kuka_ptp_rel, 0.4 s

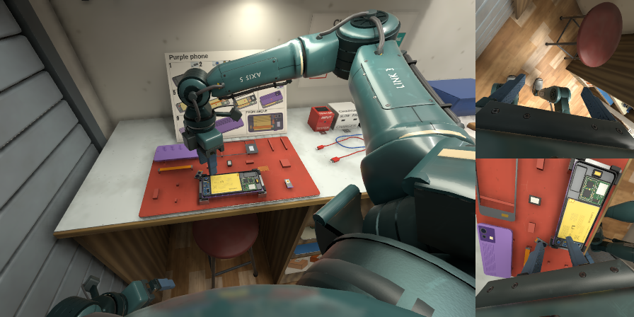R joints 114 45 -118 106 -77 76 -34, 447 -210 932, -1 -1 -100, -100 1 1, 44. L joints 6 24 -41 113 -147 80 -130, 325 54 689, 10 -38 -92, 4 -92 38, 110. Torso joints 355. Base. Head -37 42. Camera 96 -50 1290, 60 -45 -67, -60 -80 0

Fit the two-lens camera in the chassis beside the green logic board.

R: PTP_REL {A1 -1.09, A2 -4.08, A3 -0.38, A4 -6.20, A5 2.12, A6 -1.02, A7 24.93}
L: PTP_REL {A1 -0.05, A2 0.00, A3 -0.02, A4 -0.14, A5 -0.03, A6 -0.17, A7 -0.08}
SET_torso({t1 0.9})
